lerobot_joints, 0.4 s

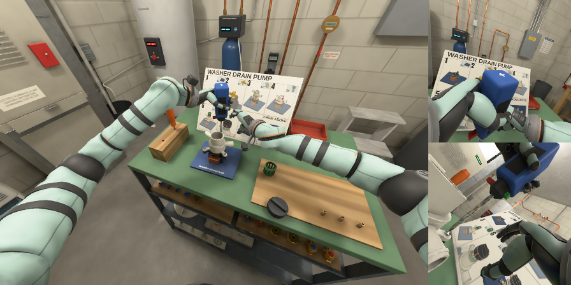R joints 81 38 -70 80 12 -28 82, 696 21 108, 55 37 -75, 60 45 66, 60, tips 12 3 105, 20 75 106, 6 75 105. L joints 69 46 -31 90 94 -57 77, 630 49 231, -6 -87 -49, -100 8 -1, 18, tips 13 -23 103, 20 -54 103, 5 -53 103. Torso joints 193. Base. Head 10 32. Camera 182 15 478, 72 14 -68, 17 -99 -3
{"right_j1.pos": 80.8, "right_j2.pos": 37.8, "right_j3.pos": -69.6, "right_j4.pos": 80.4, "right_j5.pos": 12.2, "right_j6.pos": -27.8, "right_j7.pos": 82.1, "right_grip.pos": 74, "right_thumb_x.pos": 12.3, "right_thumb_y.pos": 2.8, "right_thumb_z.pos": 104.8, "right_index_x.pos": 19.6, "right_index_y.pos": 75.0, "right_index_z.pos": 105.6, "right_middle_x.pos": 5.6, "right_middle_y.pos": 75.5, "right_middle_z.pos": 105.5, "left_j1.pos": 68.9, "left_j2.pos": 45.7, "left_j3.pos": -30.6, "left_j4.pos": 90.4, "left_j5.pos": 94.4, "left_j6.pos": -57.5, "left_j7.pos": 77.3, "left_grip.pos": 22, "left_thumb_x.pos": 13.5, "left_thumb_y.pos": -22.8, "left_thumb_z.pos": 102.7, "left_index_x.pos": 20.4, "left_index_y.pos": -53.9, "left_index_z.pos": 103.4, "left_middle_x.pos": 5.4, "left_middle_y.pos": -52.8, "left_middle_z.pos": 102.9, "t1.pos": 193.4, "forward.pos": 0.0, "left.pos": 0.0, "turn_left.pos": 0.0, "pan.pos": 9.7, "tilt.pos": 32.1}

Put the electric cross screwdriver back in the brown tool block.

{"right_j1.pos": 80.7, "right_j2.pos": 37.8, "right_j3.pos": -69.5, "right_j4.pos": 80.5, "right_j5.pos": 12.2, "right_j6.pos": -27.8, "right_j7.pos": 82.1, "right_grip.pos": 74, "right_thumb_x.pos": 12.3, "right_thumb_y.pos": 2.9, "right_thumb_z.pos": 104.8, "right_index_x.pos": 19.6, "right_index_y.pos": 75.2, "right_index_z.pos": 105.6, "right_middle_x.pos": 5.5, "right_middle_y.pos": 74.9, "right_middle_z.pos": 105.6, "left_j1.pos": 70.9, "left_j2.pos": 46.4, "left_j3.pos": -30.6, "left_j4.pos": 89.9, "left_j5.pos": 96.0, "left_j6.pos": -59.1, "left_j7.pos": 77.9, "left_grip.pos": 4, "left_thumb_x.pos": 10.7, "left_thumb_y.pos": -43.8, "left_thumb_z.pos": 95.7, "left_index_x.pos": 18.0, "left_index_y.pos": -41.6, "left_index_z.pos": 100.5, "left_middle_x.pos": 5.4, "left_middle_y.pos": -47.9, "left_middle_z.pos": 101.9, "t1.pos": 193.6, "forward.pos": 0.0, "left.pos": -0.1, "turn_left.pos": 0.0, "pan.pos": 9.7, "tilt.pos": 32.1}
